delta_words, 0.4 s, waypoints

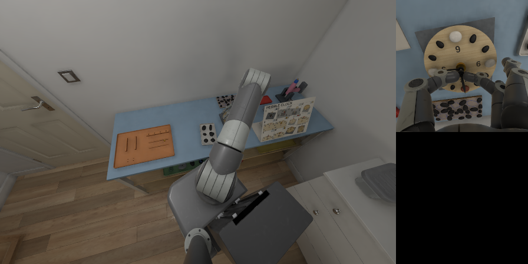R 311 857 736, -3 100 0, -100 -3 -1, 7, tips 0 -18 158, 30 95 176, 0 12 160, -30 95 176. Base. Head -34 57. Camera 940, 0 83 55, 100 0 0

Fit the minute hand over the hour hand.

R down 8 close 7t500506497i500500500m500492496r500500500 E501500
